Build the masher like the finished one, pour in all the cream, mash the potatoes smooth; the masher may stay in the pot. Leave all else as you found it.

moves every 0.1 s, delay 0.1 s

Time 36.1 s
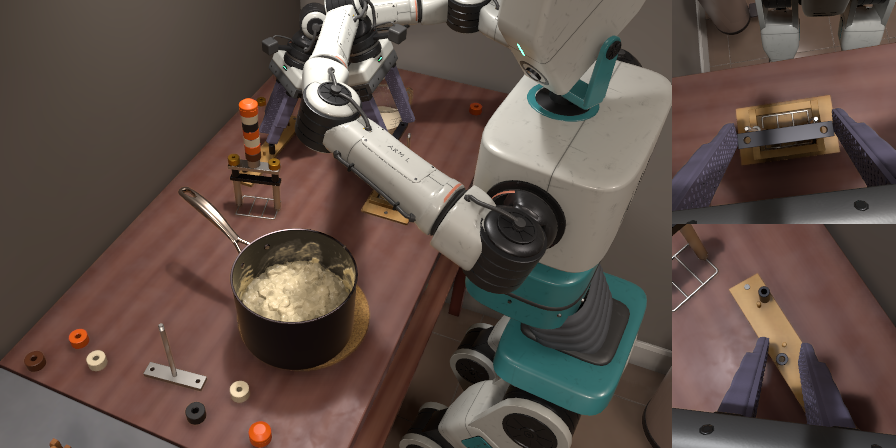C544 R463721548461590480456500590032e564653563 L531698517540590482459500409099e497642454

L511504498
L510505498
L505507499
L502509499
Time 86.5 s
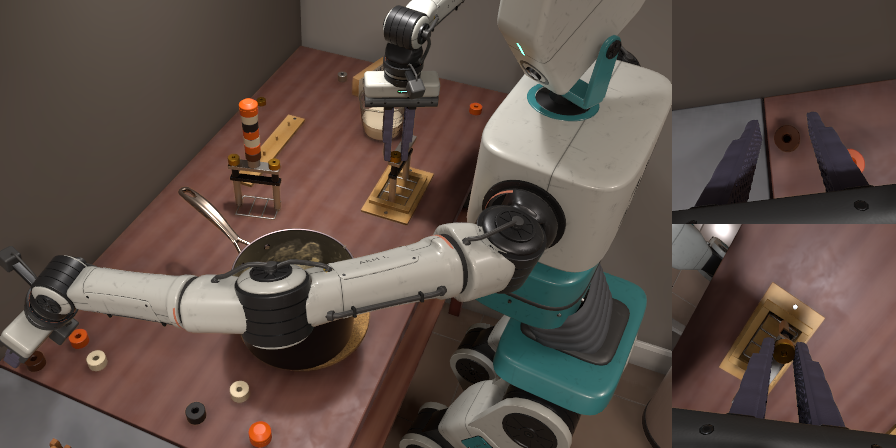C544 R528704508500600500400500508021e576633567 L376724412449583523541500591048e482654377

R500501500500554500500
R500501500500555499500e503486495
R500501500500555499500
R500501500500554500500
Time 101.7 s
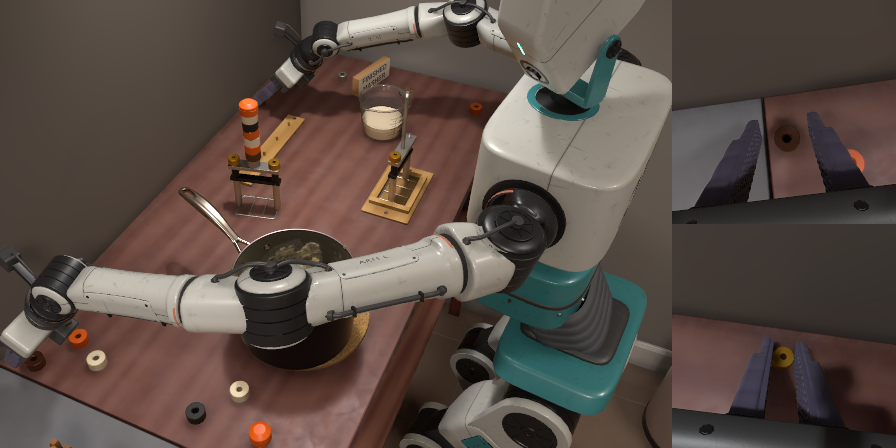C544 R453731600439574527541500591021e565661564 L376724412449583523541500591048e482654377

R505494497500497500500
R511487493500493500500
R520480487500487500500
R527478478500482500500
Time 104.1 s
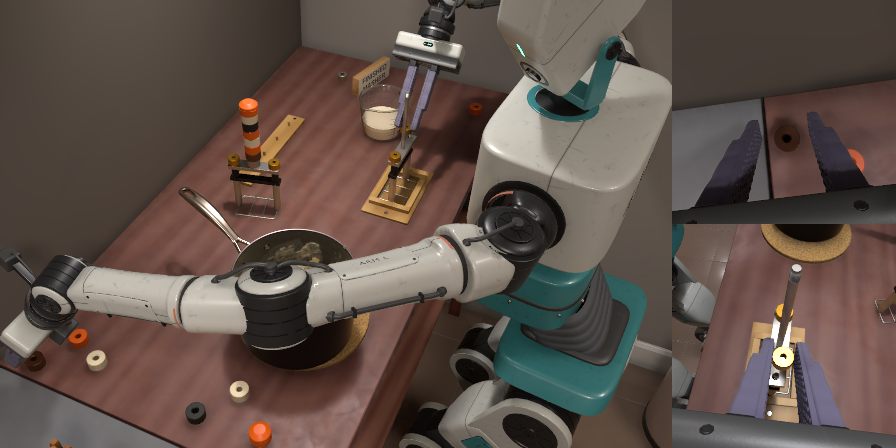C544 R534697522472574439409499541021e625652584 L376724412449583523541500591048e482654377

R500500500500499500500
hold
R500500500
R500500501
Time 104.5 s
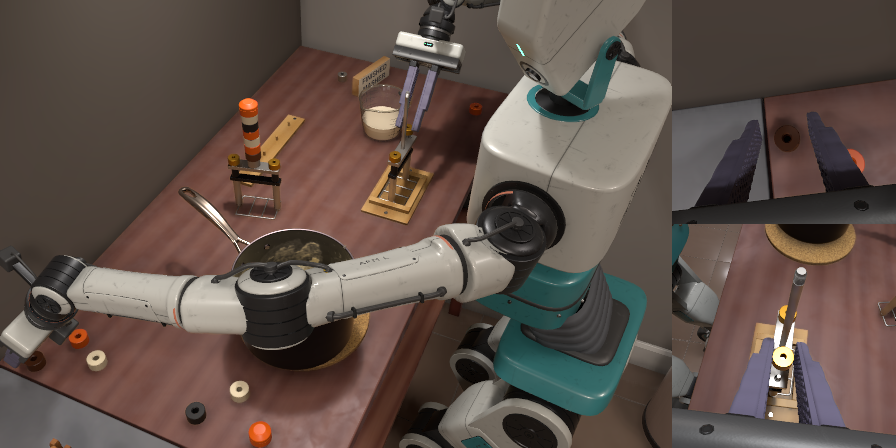C544 R534697522473574439409499540021e625652584 L376724412449583523541500591048e482654377

R502502505
R504505509
R504506508
R503505505
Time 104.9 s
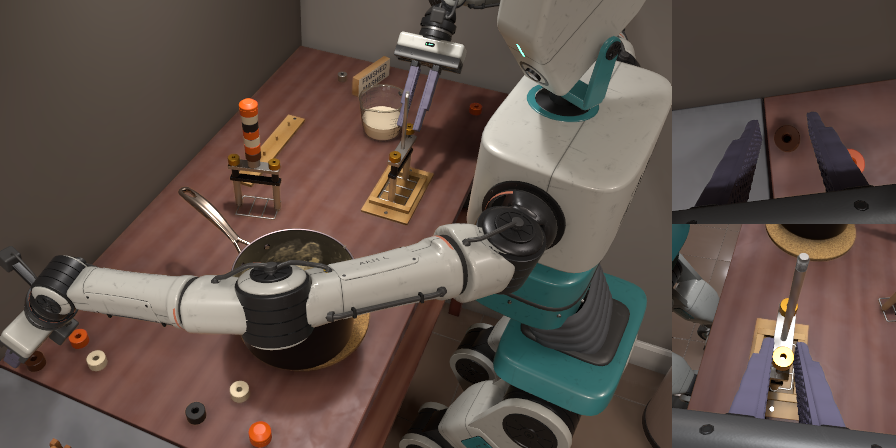C544 R536698524473574439409499540021e626653584 L376724412449583523541500591048e482654377

R501505503500500499500
R500505501
R500505500
R500505499500500500510
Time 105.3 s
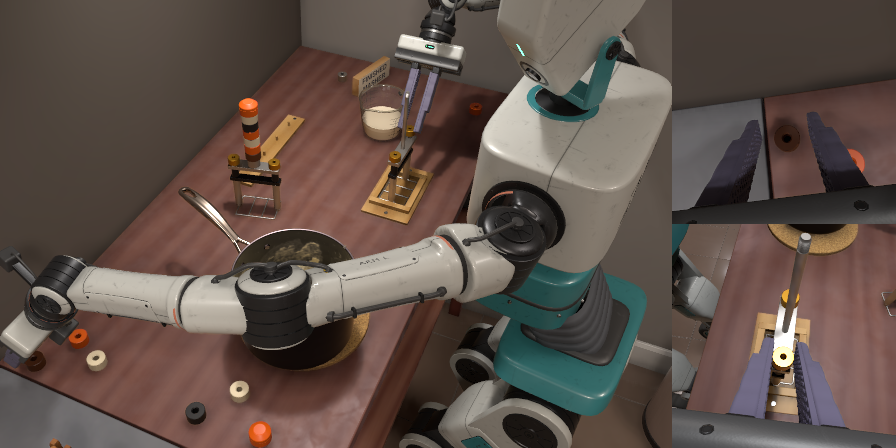C544 R536701525473574439409500540021e627654584 L376724412449583522541500591048e482654377

R500503500500500500506
hold
hold
hold
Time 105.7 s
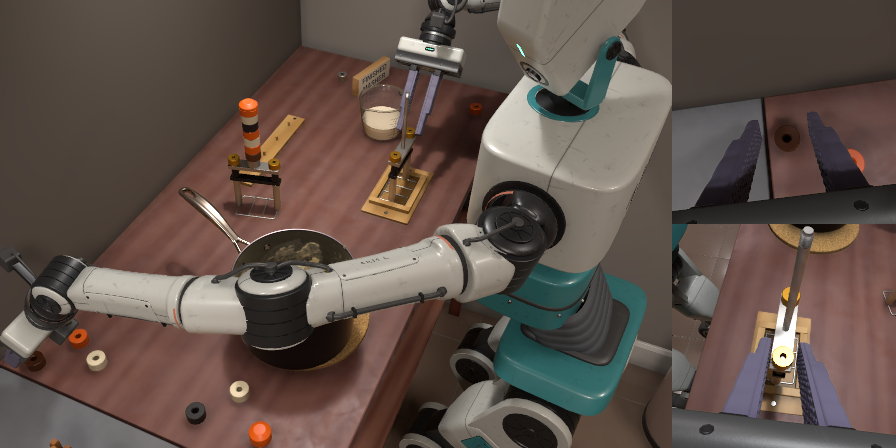C544 R536701525473574439408500540028e627654584 L376724412449583523541500591048e482654377

hold
hold
hold
R501501500509500496500
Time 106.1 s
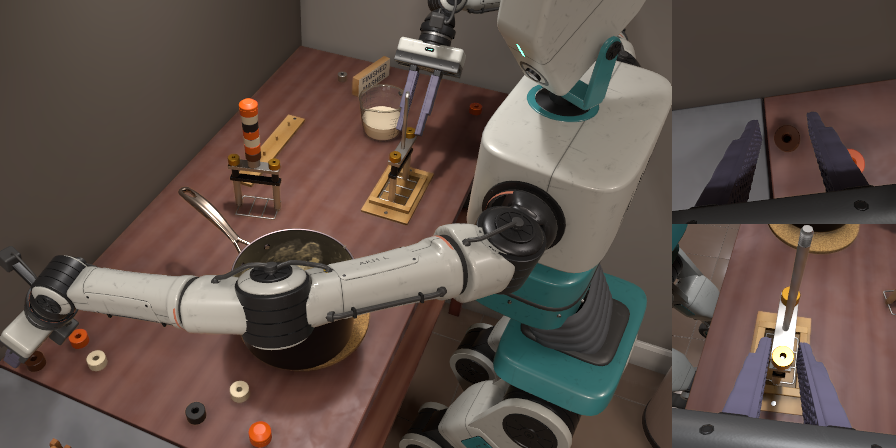C544 R536702525473574439409500540027e627654584 L376724412449583523541500591048e482654377

R501502501518500492500
R500502501522500491500e467471497
R501502502523500490500
R501501503523500490500
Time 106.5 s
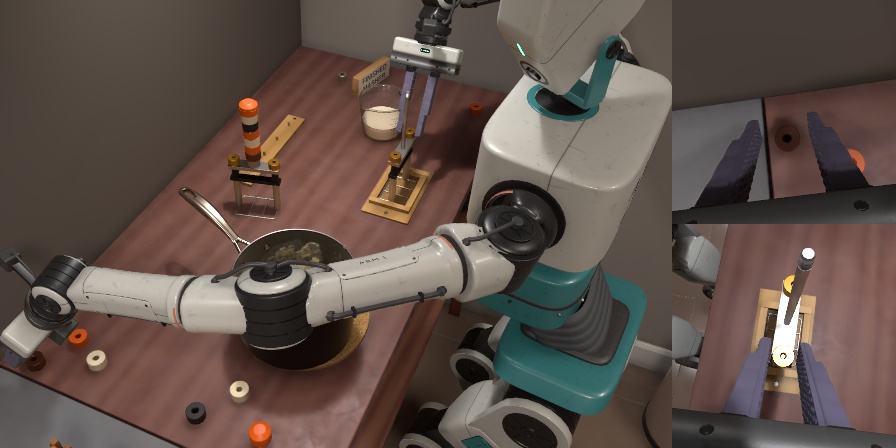C544 R536702525481588456409500540027e618647584 L376724412449583522540500591048e482654377

R501502502522500490500
R500502502522500491500
R500501502521500491473
R501500501513500494500
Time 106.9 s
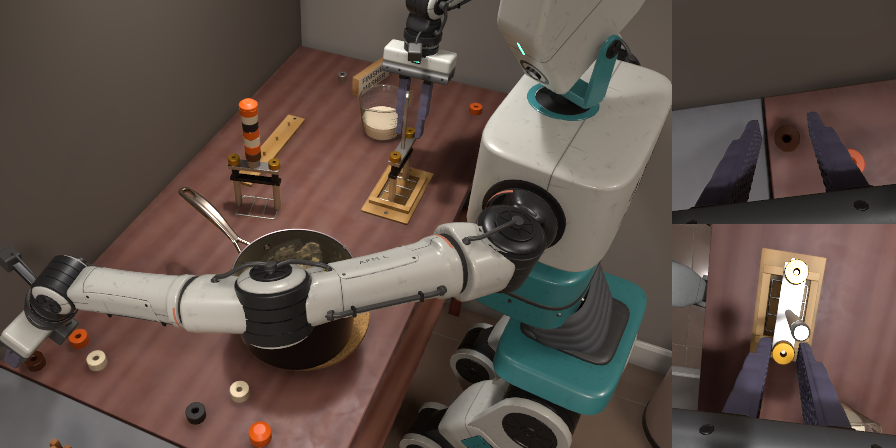C544 R537703526495599489409500541027e601635579 L376724412449583522540500591048e482654377

hold
hold
hold
hold
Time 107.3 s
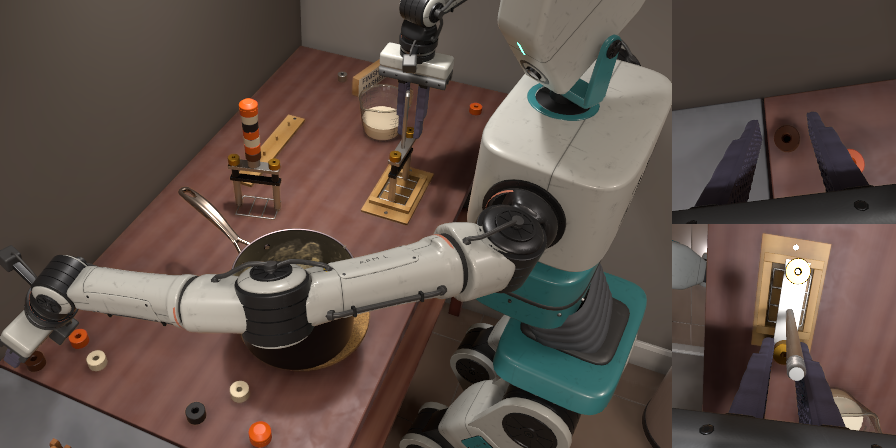C544 R537703527500600500409500541021e594631575 L376724412449583523541500591048e482654377

R500501500500521500500
R500501500500542500500e502491497
R500501500500550500500
R500501500500551500500
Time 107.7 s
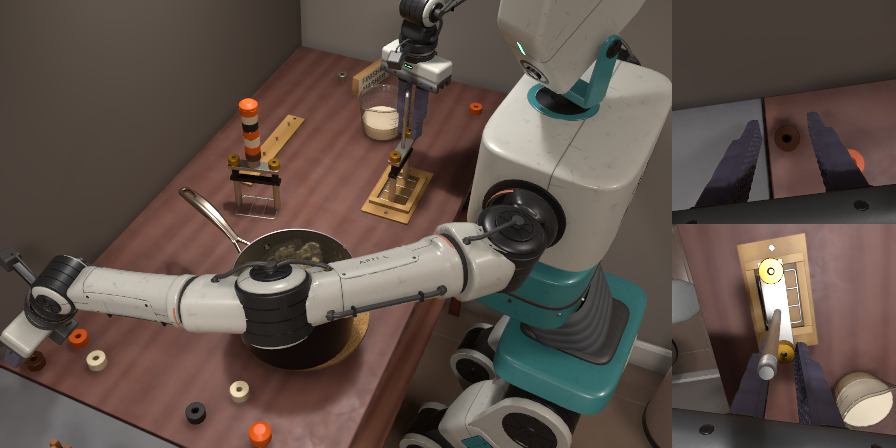C544 R537703527500600500432500573021e594629574 L376724412449583523541500591048e482654377

R501501500500551500500e503489495
R501501499500550500500
R501501499500550500500
R500501499500550500500
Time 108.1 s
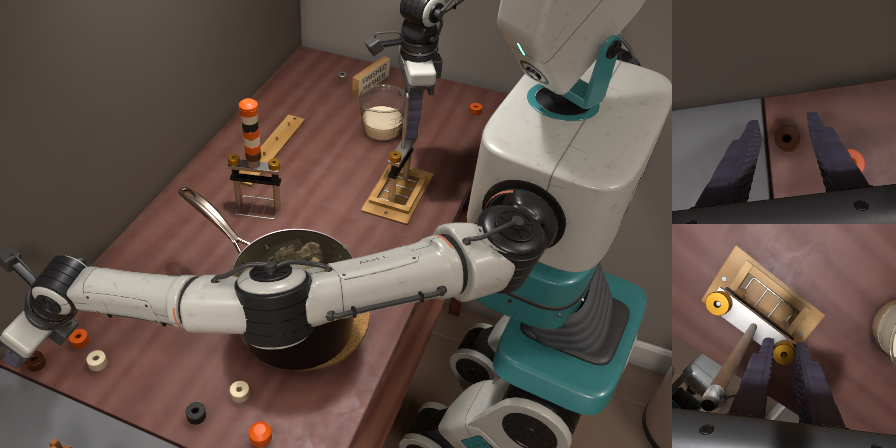C544 R537703527500600500501500600021e595624572 L376724412449583523541500591048e482654377

R500501499500551499500e501487493
R500501499500551499500
R500501499500550500500
R500501499500550500500
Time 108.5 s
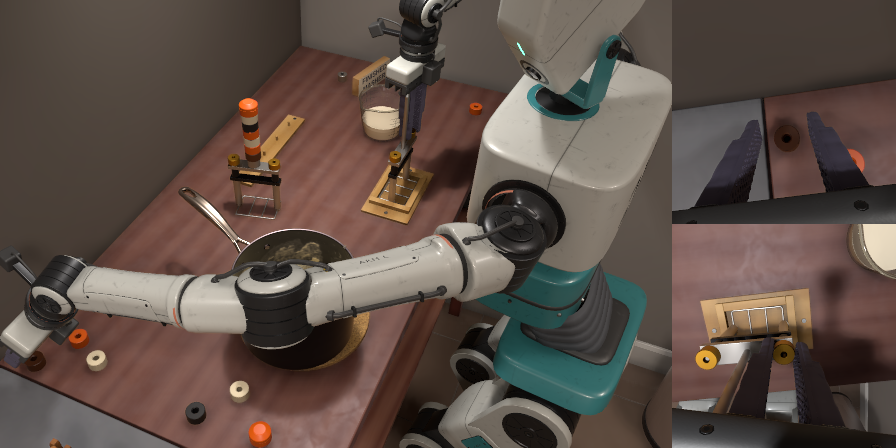C544 R537703527500600500570500572021e596619570 L376724412449583523541500591048e482654377

R500501499500551500500e502486491
R500501499500551500500
R500501499500550500500
R500501499500550500500e501485488
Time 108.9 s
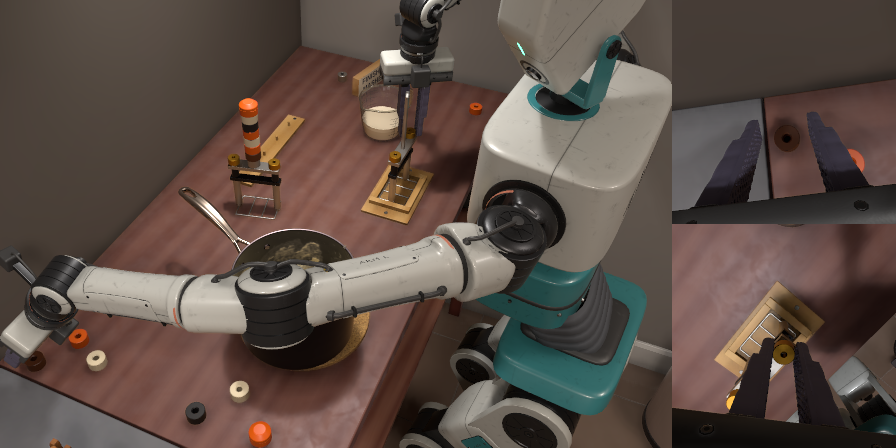C544 R537703527500600500600500504021e597614566 L376724412449583523541500591048e482654377

R500501499500551500500
R500501499500547500510
R499501499500529500506
R499501499500511500500
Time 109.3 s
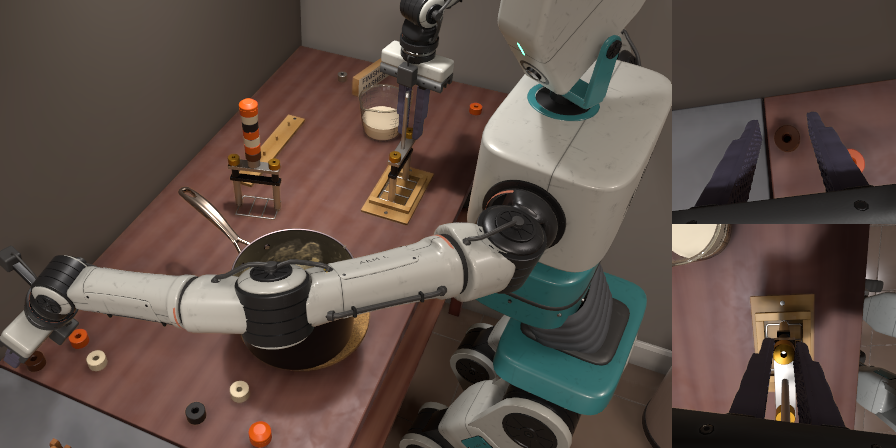C544 R537703527500600500579500439021e598608561 L376724412449583523541500591048e482654377

hold
hold
hold
hold
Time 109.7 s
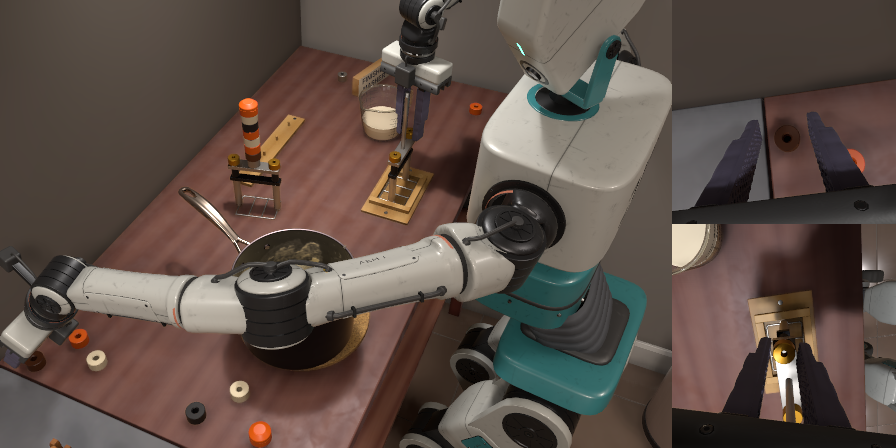C544 R537703526500600500576500435027e597607560 L376724412449583522541500591048e482654377

hold
hold
R500500500500477500500
R500500500500454500500
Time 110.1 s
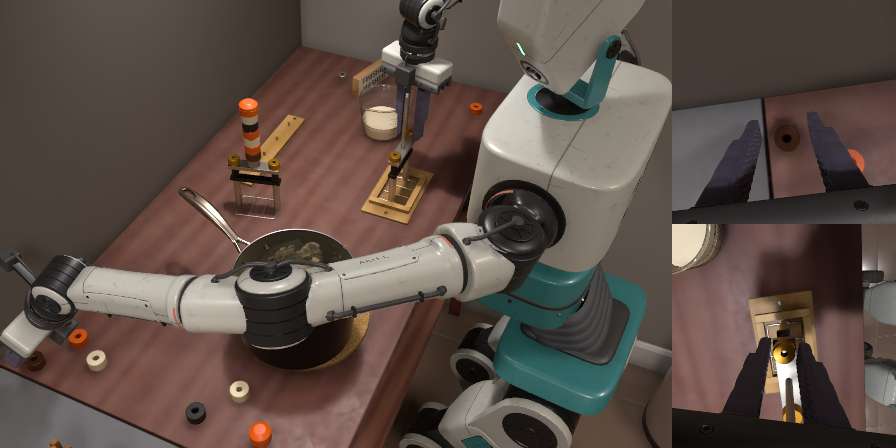C544 R537703526500600500579500439027e597607560 L376724412449583523541500591048e482654377

R500500501499446500500
R500500500500446500500e499514511
R500500500500446500500
R500500500500446500500
